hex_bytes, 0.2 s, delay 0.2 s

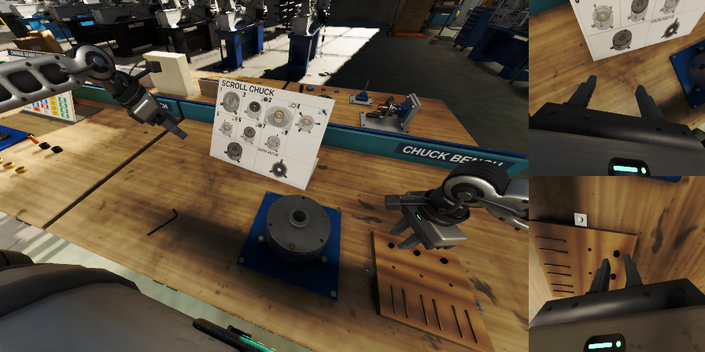R 337 425 185, 0 100 0, -4 0 100, 25. L -256 284 459, 42 86 28, 56 0 -83, 70. Base. Head 19 47. Camera 493, 0 73 68, 100 0 0

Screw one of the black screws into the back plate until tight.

80A8078B5800800800C5C8008008008008008005D2800800800800800
